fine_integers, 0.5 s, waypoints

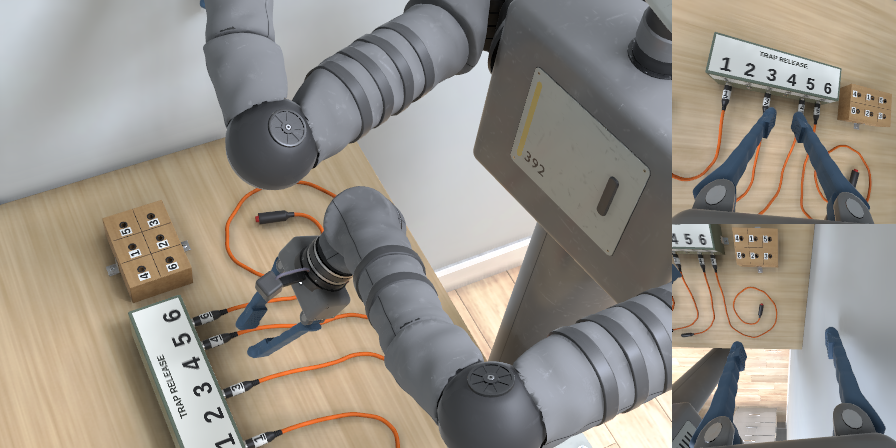R 268 -454 1101, 0 0 -100, 0 -100 0, 124. L 436 -153 888, 47 -22 -85, -18 -97 15, 25. Camera 798 433 2083, -37 -46 -81, -82 57 5
26831,-45423,110051,31412,-2,8,12400,43606,-15296,88760,28488,-2085,7484,2508

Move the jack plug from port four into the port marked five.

26834,-45415,110054,31397,-2,5,12400,42512,-10786,89817,28551,-2076,7436,2508
